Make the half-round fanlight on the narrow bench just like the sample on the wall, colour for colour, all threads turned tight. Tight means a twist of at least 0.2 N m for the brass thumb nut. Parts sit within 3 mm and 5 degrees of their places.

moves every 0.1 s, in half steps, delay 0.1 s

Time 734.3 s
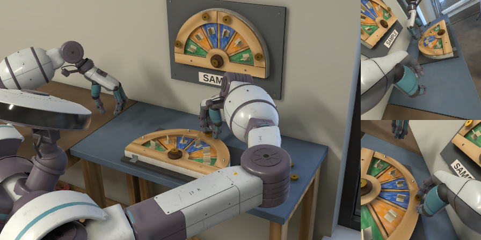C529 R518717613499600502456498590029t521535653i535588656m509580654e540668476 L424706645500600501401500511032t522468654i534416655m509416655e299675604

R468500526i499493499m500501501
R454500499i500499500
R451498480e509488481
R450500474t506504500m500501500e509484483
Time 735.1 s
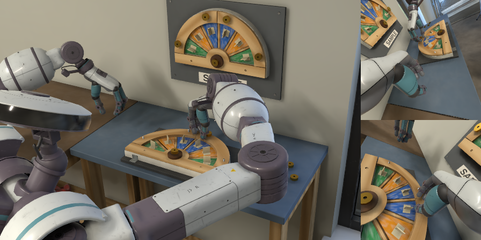C529 R506717613500600502457498590024t523537653i534581654m509581655e539667478 L424706644500600501401500511032t522468654i534416655m509416655e299676604

Rt498498500
hold
hold
R500500500
hold
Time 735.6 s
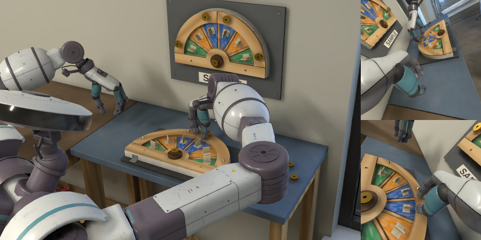C529 R506717613500600502457498590025t521535653i534581654m509581655e539667478 L424706644500600501401500511032t522468654i534416655m509416655e299676605

hold
R510500477
R521500459
R538500471
R546500499e500502500
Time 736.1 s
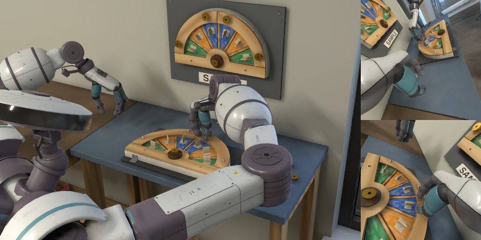C529 R508717609500600502457498590026t521535653i534581654m509582655e541667473 L424707645500600501401500511032t522468654i534416655m509416655e299676605

R557502520m499491497
R554502528m499487496
R527504536m499489496
R497502542i498490498m500497499
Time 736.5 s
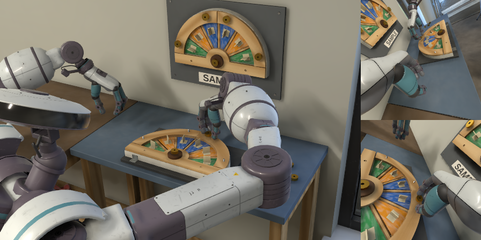C529 R516716612499600502456498590030t521535653i535589656m509581654e540669476 L424707645500600501401500511032t522468654i534416655m509416655e299675604

R468502526i499492499m500502501
R452500500i500498500e500486500
R449498480i500501500e509482483
R452498472t505504500e512486477
